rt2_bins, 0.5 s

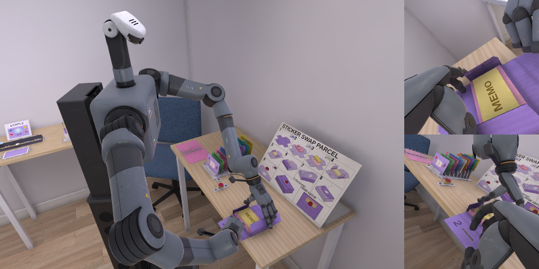R 383 -188 20, -8 32 -94, 57 79 23, 17, tips 17 23 108, 26 70 109, 6 44 75, -13 40 67. L 523 -98 18, -4 -1 -100, -53 85 1, 96, tips 18 31 113, 32 -129 110, 6 -100 124, -17 -99 121. Base. Camera 299 -827 852, 0 86 -50, 100 -3 -5

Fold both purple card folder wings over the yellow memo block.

0 137 129 108 165 78 115 208 128 128 128 128 128 128 128 128 128 128 128 128 128 128 128 128 128 128 0 128 127 128 127 135 133 128 128 127 128 128 128 128 128 128
